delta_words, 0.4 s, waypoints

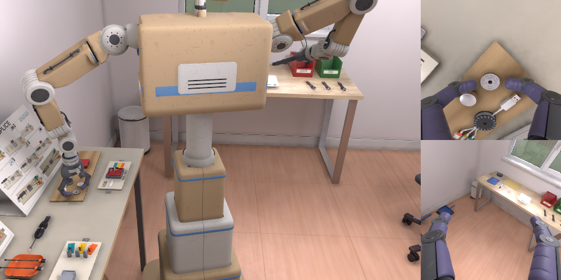R 354 532 1688, -41 41 82, 83 -21 52, 126, tips 0 -74 146, 0 74 147. L -512 990 1299, 1 100 0, -67 0 -74, 40, tips 0 28 130, 0 -28 130. Base. Camera 1001, 1 49 87, 100 -3 0

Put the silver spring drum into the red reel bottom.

R right 0 tipaway 0 L down 2 tipaway 0 close 6t500495500i500505500
